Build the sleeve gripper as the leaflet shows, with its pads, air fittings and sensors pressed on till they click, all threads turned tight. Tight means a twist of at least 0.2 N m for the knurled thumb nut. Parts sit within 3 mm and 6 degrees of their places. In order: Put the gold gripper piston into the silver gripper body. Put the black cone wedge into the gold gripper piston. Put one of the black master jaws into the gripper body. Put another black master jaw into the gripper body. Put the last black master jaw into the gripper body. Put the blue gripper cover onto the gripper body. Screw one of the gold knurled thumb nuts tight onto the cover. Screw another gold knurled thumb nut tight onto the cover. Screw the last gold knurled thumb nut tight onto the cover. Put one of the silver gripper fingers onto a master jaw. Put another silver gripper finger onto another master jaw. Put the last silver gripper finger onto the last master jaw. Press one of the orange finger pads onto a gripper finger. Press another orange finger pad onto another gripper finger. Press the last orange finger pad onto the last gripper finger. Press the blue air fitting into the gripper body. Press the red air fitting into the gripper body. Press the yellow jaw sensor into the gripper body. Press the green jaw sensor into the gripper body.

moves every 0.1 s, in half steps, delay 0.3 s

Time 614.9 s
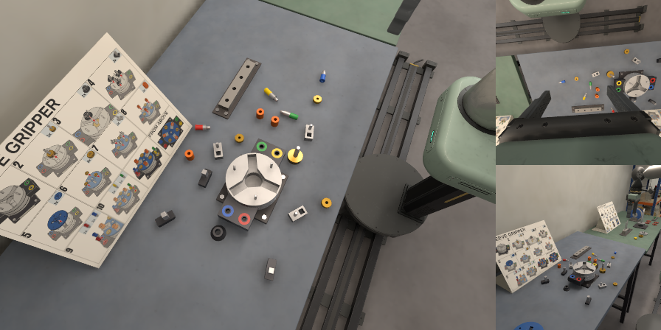C567 R568586360500600500456500410110e658521356

hold
B500502498
B500508491
B500517483
B500526475
B499533467
B498540459
B496547453
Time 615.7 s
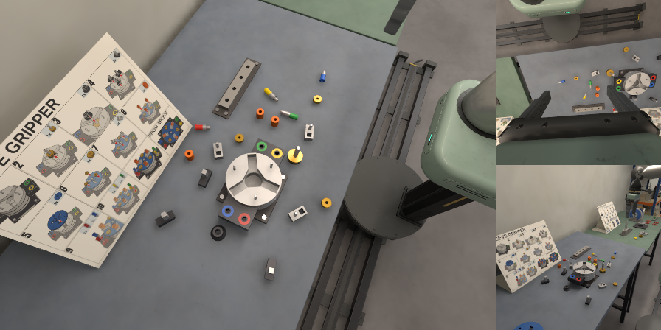C567 R566586359500600500453500412110e657521353

B494554447
B492559442
B488562439
B484563437
B480565435
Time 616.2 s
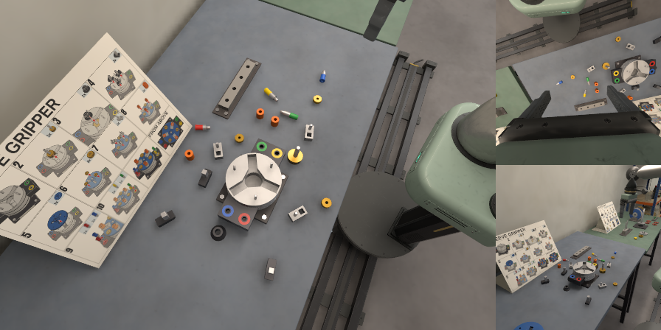C567 R559586354500600500438500422110e647521334

B478565434
B475562436
B472558438
B471554440
B471549444
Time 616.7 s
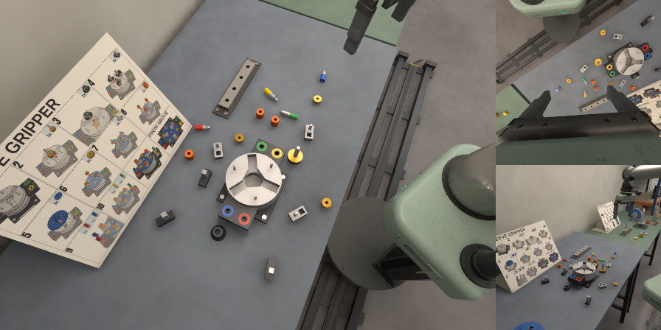C567 R553586344500600500420500439110e633521303

B472542449
B474536455
B477530462
B481523470
B485516478
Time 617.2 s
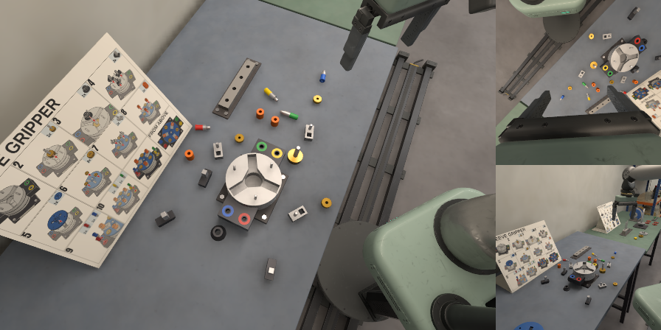C567 R553586333500600500409500458110e621521275

B490510486
B497505494
hold
hold
hold
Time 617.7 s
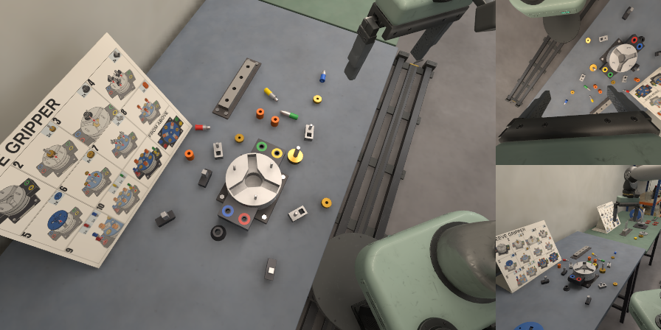C567 R554586328500600500406500467110e616521263

hold
hold
hold
hold
R482512498500494500467
R462528494500488500460
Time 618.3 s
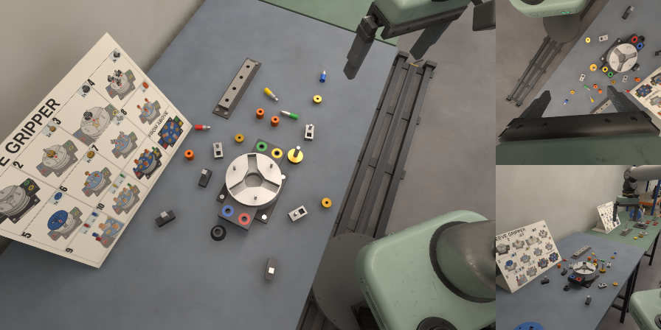C567 R554586328500600500406500466110e615521263

R446564493500480500460
R442598493500472500460
R448618494500466500472
R456624493500464500500
R466626495500462500500
